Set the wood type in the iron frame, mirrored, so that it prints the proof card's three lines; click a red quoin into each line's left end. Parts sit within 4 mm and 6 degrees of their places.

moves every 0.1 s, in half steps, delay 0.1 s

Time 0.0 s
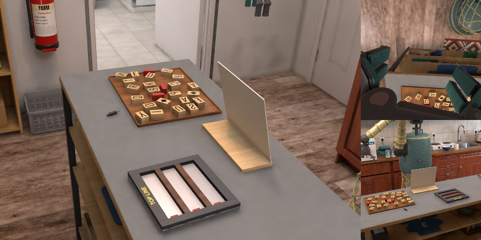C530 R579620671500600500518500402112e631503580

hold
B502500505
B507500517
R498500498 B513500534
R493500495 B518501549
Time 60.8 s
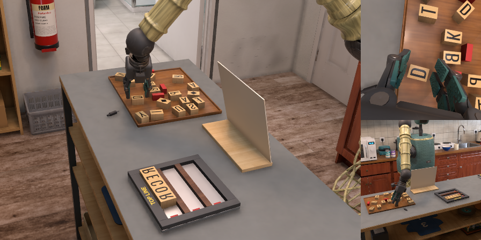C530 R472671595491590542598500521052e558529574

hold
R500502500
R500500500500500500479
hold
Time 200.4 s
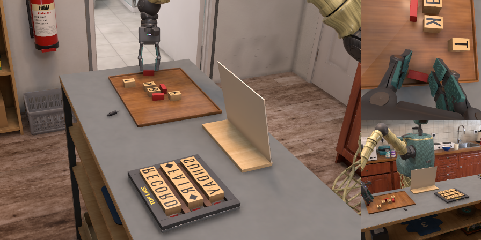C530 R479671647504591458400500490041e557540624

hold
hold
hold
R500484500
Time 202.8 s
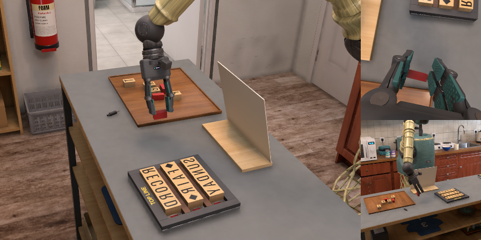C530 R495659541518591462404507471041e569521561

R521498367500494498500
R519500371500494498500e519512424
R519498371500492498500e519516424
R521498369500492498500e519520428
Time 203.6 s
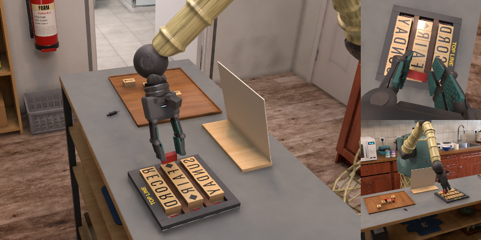C530 R504659484525590465408510461041e577528528

R521502371500494500500
R519506384500494500500
R514510400500496498500e509538447
R509512431498498498500e504530463
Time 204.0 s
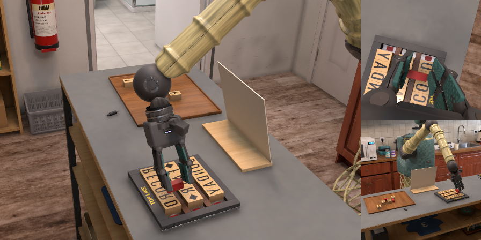C530 R508660456528590467410512457041e580535514

R506512459498498500500
R502506484
hold
hold
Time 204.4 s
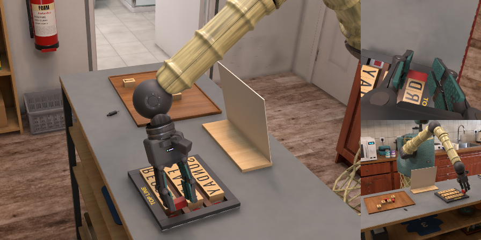C530 R510663446529590467411512456041e581541508

hold
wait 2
R500500502
R498502504
R497502506
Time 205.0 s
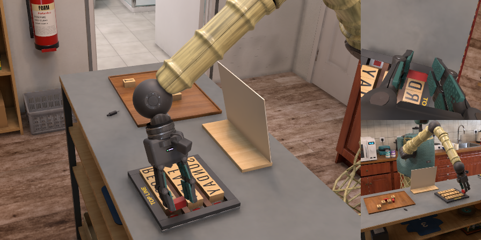C530 R510662446529590467411512456041e581540508

hold
hold
hold
R502500500
R500506500
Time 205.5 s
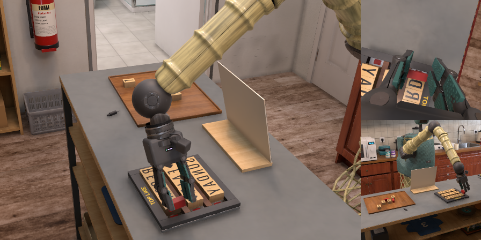C530 R509663446529590467411512456041e580540509

R500510500
R500512500
R500510500
R500510500
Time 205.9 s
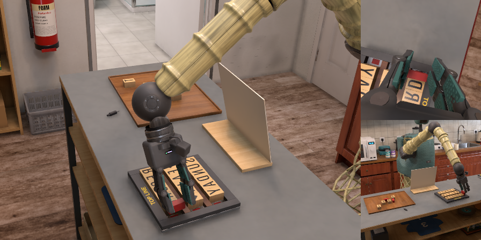C530 R509665446529590467411512456041e579541509

R500510500
R500510500
R498506498
R496504496
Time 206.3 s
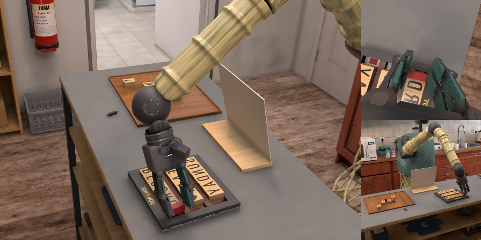C530 R509667446529590467411512456041e578543508

R498504498497500506500
R502504502493500513500
R504506504493500513500
R504508504495500511500
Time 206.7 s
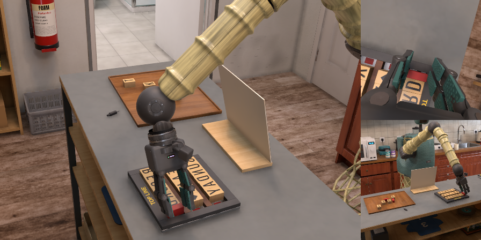C530 R509668446523590464411505455041e579541509

R506510501497500508500
R504504502
R502502500498500502510
R502502498500500500504
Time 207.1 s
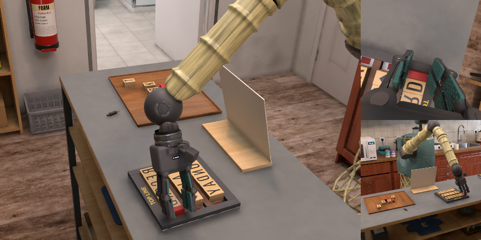C530 R510670447519591462411500455041e580539510

hold
hold
hold
R500500502
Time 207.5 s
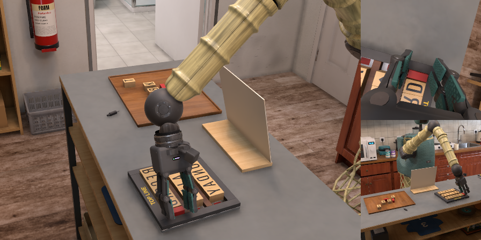C530 R510670446519591462411500455045e580539510

hold
R500500500
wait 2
R500490500500498500500
R502482498
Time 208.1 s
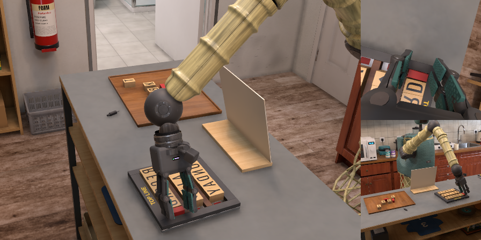C530 R510670447519591462411500455045e580539510

R502484498
R502492500
R500496500
hold
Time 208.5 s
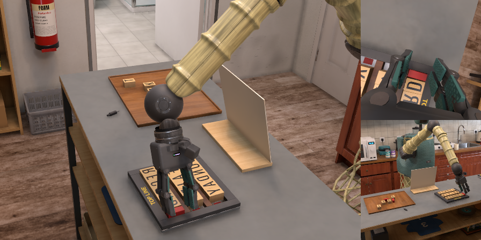C530 R510667446519591463411500455045e581538510

R500498500500498500469
hold
hold
hold
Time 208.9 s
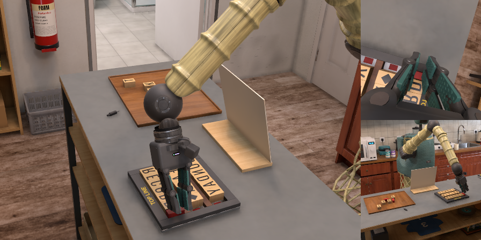C530 R510667446519591463411500454013e581538511

R500500500
R500506500
R500514500
R502516500
R500514500
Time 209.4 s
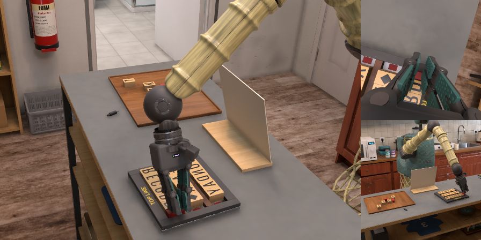C530 R510669446520591463411500454014e580539510

R500514500
R500518500
R500522500
R502524500
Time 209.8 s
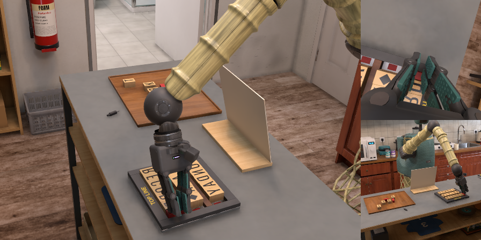C530 R510669447519591463411500454014e580539510

hold
hold
R500508500
R500492502
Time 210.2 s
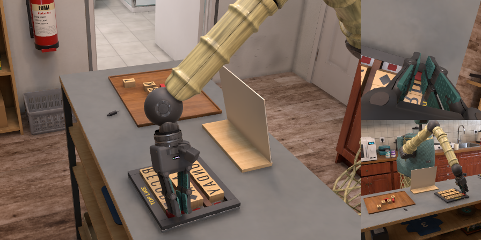C530 R510669447519591463411500454014e580539510

R499472514
R497456534498502500535e512466521
R492460565498504500500
R489476590500504500500
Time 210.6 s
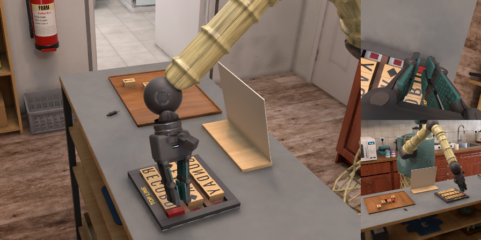C530 R509663452519591462411500455017e581535513

R485490608500504500500
R484496620500504500500
R484498624502504498500e480474564
R484500624502504498500e482478562
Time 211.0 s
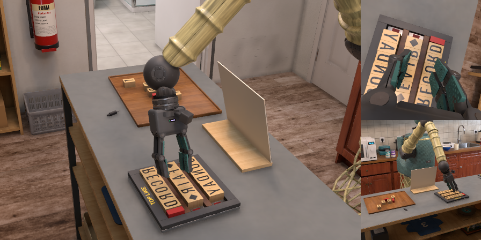C530 R506661476517590461409499458049e579527526

R484500624502506500500e482480564
R484500624e482480566
R484500624500504500500e480484566
R482500624500506500500e483488568
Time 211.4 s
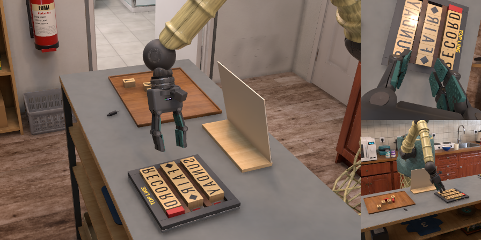C530 R503661503516590461408499461049e575522541

R484500624502506500500
R484498624502504500500
R484500622502504500500
R482500622502504500500
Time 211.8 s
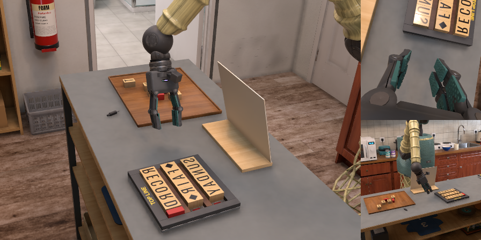C530 R499661531515590460406499465049e571520557

R482500622502504500500
R484500624500504500500e484502564
R484500624500506500500e486504562
R484500622502506500500
